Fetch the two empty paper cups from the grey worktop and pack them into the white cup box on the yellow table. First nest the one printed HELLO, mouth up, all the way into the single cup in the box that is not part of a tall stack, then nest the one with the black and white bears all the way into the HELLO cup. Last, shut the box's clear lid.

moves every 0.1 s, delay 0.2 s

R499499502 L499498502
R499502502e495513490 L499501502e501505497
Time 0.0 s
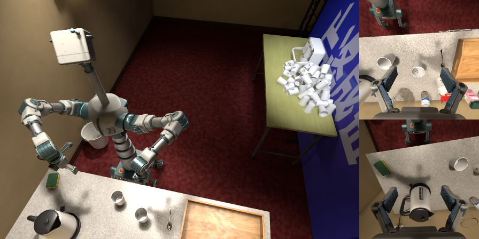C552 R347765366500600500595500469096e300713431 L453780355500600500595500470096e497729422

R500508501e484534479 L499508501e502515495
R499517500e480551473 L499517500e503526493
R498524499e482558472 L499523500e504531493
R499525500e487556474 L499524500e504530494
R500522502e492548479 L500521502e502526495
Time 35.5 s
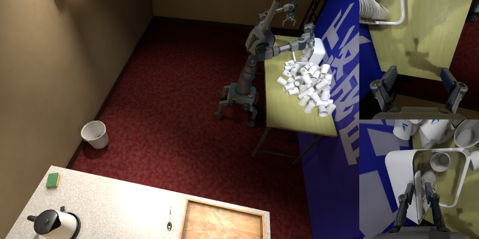C552 R839820732549587489415550518028e768776671 L802812817517598498404518520096e740803858

R482503502500500496500
R478505503499500495500
R478506503499500494500
R479508503499500494500
R480509503499500494500
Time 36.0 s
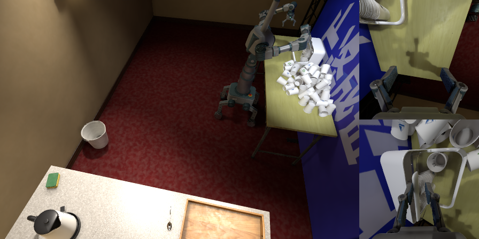C552 R833823733554583488419556518028e768774668 L802812817517598498404518520096e740803858

R480511503499500494500
R481512503499500494500
R483512503499500495500
R485510502499500496500
R488502502
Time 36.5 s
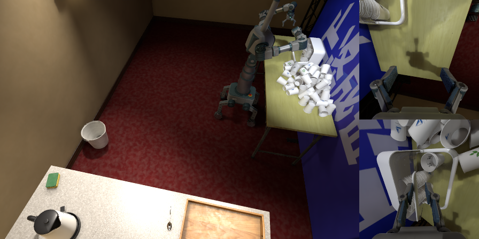C552 R823827736565574486427567516028e768773667 L802812817517598498404518520096e740803858

R491494501
R494492500
hold
hold
hold
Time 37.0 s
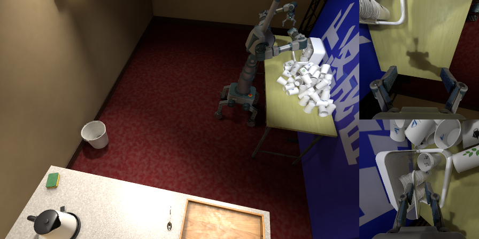C552 R818828737568572485430569516028e767772668 L802812817517598498404517520096e740803858

R505496498500500500493e499498503
R511496496500500499490
R510502496500500498500
R504510498499500497497
R493515501499500493500
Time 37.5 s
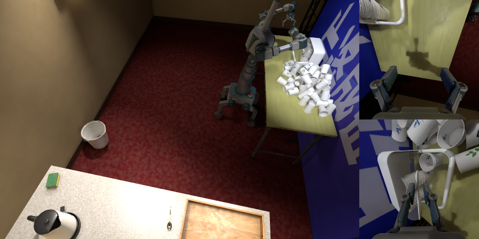C552 R820827736568572485430570515020e767771667 L802812817517598498404518520096e740804858

R483518503498500490500
R480521503498500489500
R482524503498500490500
R484525502498500491500e504523515
R485525502498500492500e504530514
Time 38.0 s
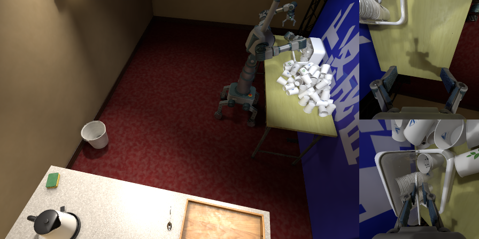C552 R817836737577561483440579513015e768775671 L802812817517598498404518520096e740803858

R487526502499500492500e504536511
R490525501499500493500e503536508
R493522500499500495500e501530508
R496518500499500496500e500528505
R498514500e500528501
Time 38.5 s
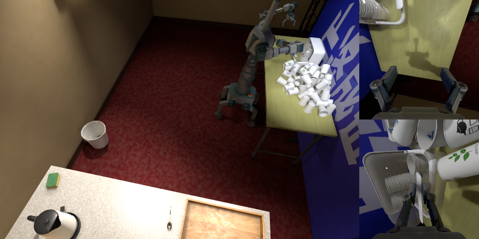C552 R810851739586548481453588511015e770790677 L802812817517598498404518520096e740803858

R496513500500500498503e499528501
R489507501500500500500e499518502
R482500502500500502514
R478492504501500505500
R479484504502500508523
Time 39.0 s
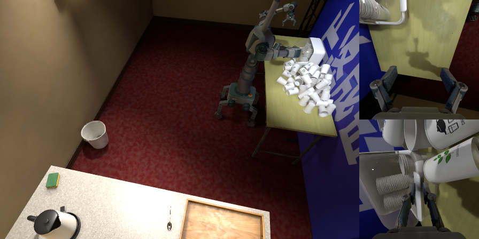C552 R807860739587544481457590510018e770803677 L802812817517598498404517520096e740803858

R481473503503500512500
R483465502503500514531
R484461502503500515500e501480494
R484461502503500516530e500469496
R484462503503500516500e498462499
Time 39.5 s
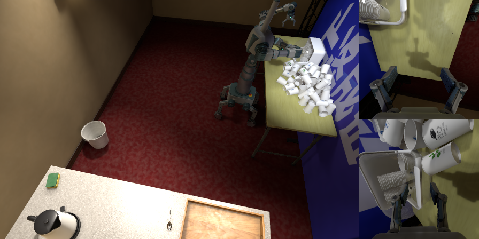C552 R798851741580558483444582513051e770800674 L802812817517598498404518520096e740803858

R485463502503500515520e496461500
R487470502502501512500e496467500
R490479501502500508500e495474501
R495489500501500504500e497486501
R498495499
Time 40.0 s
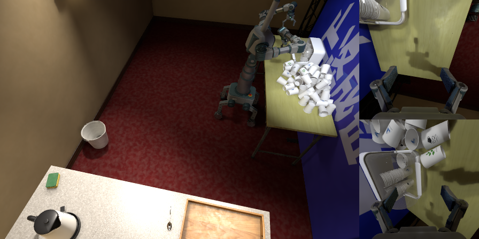C552 R789831743559580487422561517096e769781671 L802812817517598498404518520096e740803858

hold
hold
hold
hold
hold
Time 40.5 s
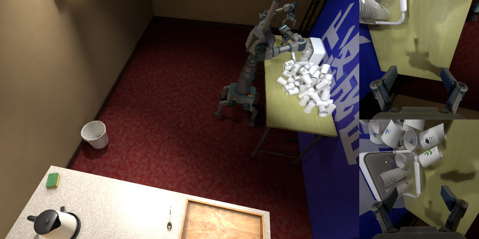C552 R788828743556582488420558518096e769778671 L802812817517598498404517520096e740803858

hold
hold
hold
hold
hold
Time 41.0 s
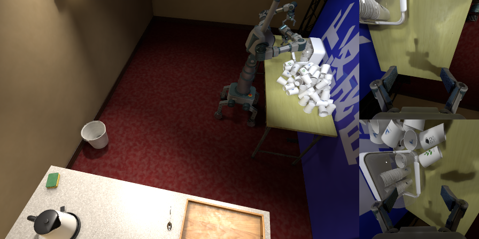C552 R788828743556582488420558518096e769778671 L802812817517598498404518520096e740803858

done
